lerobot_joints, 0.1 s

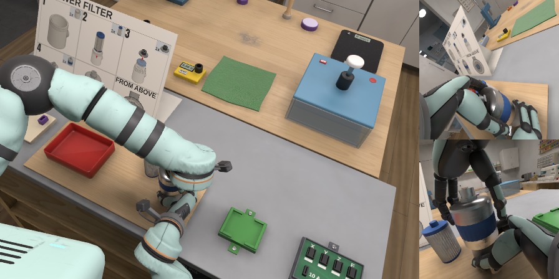R joints 33 6 -44 113 3 -90 139, 496 61 29, 50 69 -53, 81 -58 0, 44, tips 13 7 105, 18 63 105, 3 64 106. L joints 121 32 -105 98 -127 112 -74, 496 63 95, 0 0 -100, -53 -85 0, 71, tips 13 3 104, 17 -81 105, 3 -81 105. Torso joints 219. Base. Camera 126 -155 778, 58 22 -78, 47 -88 10
{"right_j1.pos": 32.6, "right_j2.pos": 5.7, "right_j3.pos": -44.0, "right_j4.pos": 112.9, "right_j5.pos": 3.3, "right_j6.pos": -89.7, "right_j7.pos": 138.8, "right_grip.pos": 55, "right_thumb_x.pos": 13.0, "right_thumb_y.pos": 6.7, "right_thumb_z.pos": 104.6, "right_index_x.pos": 18.1, "right_index_y.pos": 62.6, "right_index_z.pos": 105.3, "right_middle_x.pos": 3.4, "right_middle_y.pos": 64.3, "right_middle_z.pos": 105.7, "left_j1.pos": 121.2, "left_j2.pos": 32.4, "left_j3.pos": -104.5, "left_j4.pos": 97.6, "left_j5.pos": -126.6, "left_j6.pos": 112.1, "left_j7.pos": -73.8, "left_grip.pos": 88, "left_thumb_x.pos": 12.5, "left_thumb_y.pos": 2.5, "left_thumb_z.pos": 104.3, "left_index_x.pos": 17.3, "left_index_y.pos": -80.8, "left_index_z.pos": 105.4, "left_middle_x.pos": 3.2, "left_middle_y.pos": -80.6, "left_middle_z.pos": 105.4, "t1.pos": 218.8, "forward.pos": 0.0, "left.pos": 0.0, "turn_left.pos": 0.0}

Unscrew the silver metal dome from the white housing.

{"right_j1.pos": 32.5, "right_j2.pos": 5.8, "right_j3.pos": -44.1, "right_j4.pos": 112.5, "right_j5.pos": 3.2, "right_j6.pos": -89.4, "right_j7.pos": 138.9, "right_grip.pos": 36, "right_thumb_x.pos": 12.3, "right_thumb_y.pos": 38.9, "right_thumb_z.pos": 97.7, "right_index_x.pos": 16.9, "right_index_y.pos": 41.6, "right_index_z.pos": 99.2, "right_middle_x.pos": 3.4, "right_middle_y.pos": 52.5, "right_middle_z.pos": 103.2, "left_j1.pos": 121.2, "left_j2.pos": 39.6, "left_j3.pos": -104.6, "left_j4.pos": 108.8, "left_j5.pos": -132.6, "left_j6.pos": 97.8, "left_j7.pos": -83.1, "left_grip.pos": 88, "left_thumb_x.pos": 12.6, "left_thumb_y.pos": 2.5, "left_thumb_z.pos": 104.2, "left_index_x.pos": 17.8, "left_index_y.pos": -81.4, "left_index_z.pos": 105.4, "left_middle_x.pos": 3.2, "left_middle_y.pos": -80.4, "left_middle_z.pos": 105.4, "t1.pos": 218.7, "forward.pos": 0.1, "left.pos": -0.1, "turn_left.pos": 0.0}
